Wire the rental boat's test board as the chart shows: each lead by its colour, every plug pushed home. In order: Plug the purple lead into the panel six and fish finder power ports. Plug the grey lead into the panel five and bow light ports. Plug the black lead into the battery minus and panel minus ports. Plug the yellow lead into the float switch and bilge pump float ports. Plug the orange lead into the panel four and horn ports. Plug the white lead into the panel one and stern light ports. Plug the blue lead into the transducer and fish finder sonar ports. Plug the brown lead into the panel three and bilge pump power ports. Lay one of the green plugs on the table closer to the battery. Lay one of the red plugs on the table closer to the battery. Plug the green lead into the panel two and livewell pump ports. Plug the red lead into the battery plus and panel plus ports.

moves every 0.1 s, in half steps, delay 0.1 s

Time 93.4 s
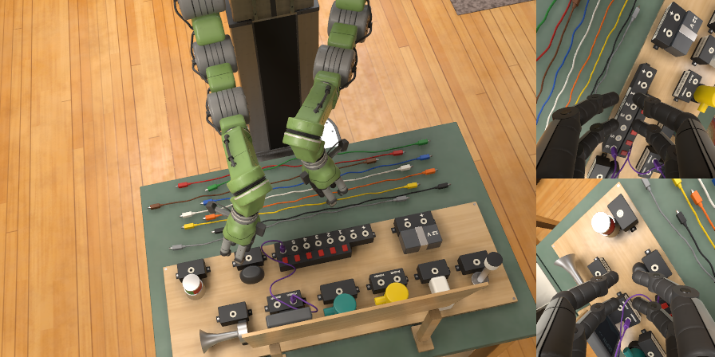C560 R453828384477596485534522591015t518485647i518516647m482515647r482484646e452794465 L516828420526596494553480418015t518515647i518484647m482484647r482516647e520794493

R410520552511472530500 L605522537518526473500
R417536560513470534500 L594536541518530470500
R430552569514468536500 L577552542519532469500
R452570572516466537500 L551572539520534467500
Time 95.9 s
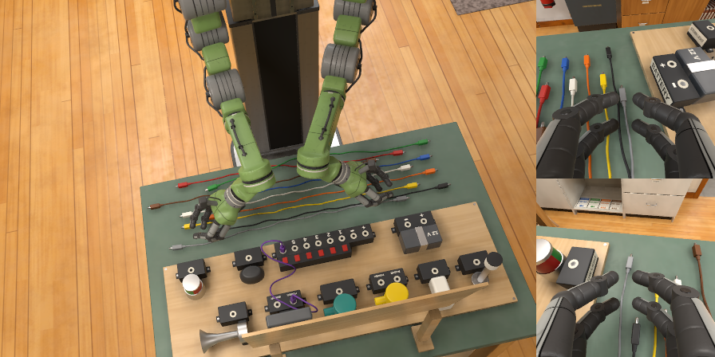C560 R426858411433571477467500595015t518485647i518516647m482515647r482484646e446820499 L552861435577564499498501400015t518515647i518484647m482484647r482516647e525813510

R478508495498506509500 L551530504501484472500
R458518491496514520500 L539530504501486472500
R451526487494518526500 L521526503500488476500
R454530487494518529500 L510518498500492482500
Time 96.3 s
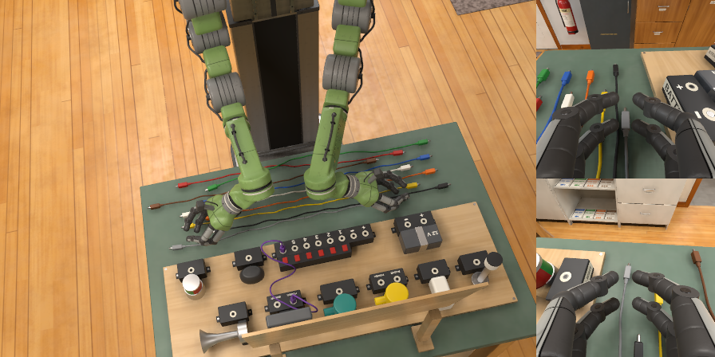C560 R420860409425564481474499597015t518485647i518516647m482515647r482484646e446821497 L562867436588547509510501401015t518515647i518484647m482484647r482516647e525815503

R464532490494518529500 L503510487
R473532495494518529500 L497502476500500497500
R483524499493514523500 L489500482
R493518499494510516500 L482502493
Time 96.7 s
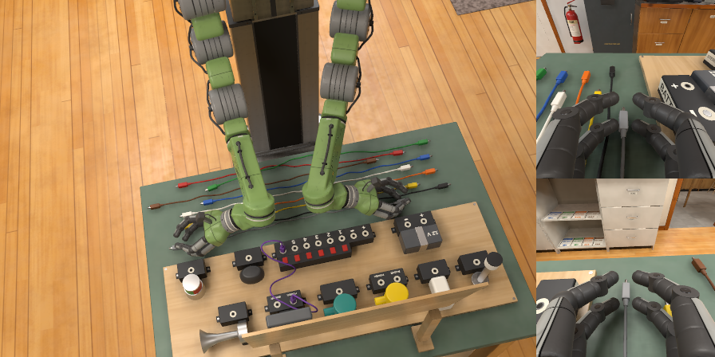C560 R412867407412546490488499599015t518485647i518516647m482515647r482484646e448821488 L562868432591541512513500401015t518515647i518484647m482484647r482516647e523815495

R499512502498504509500 L486506501
R500508503 L493506502
L500504503
R500500503
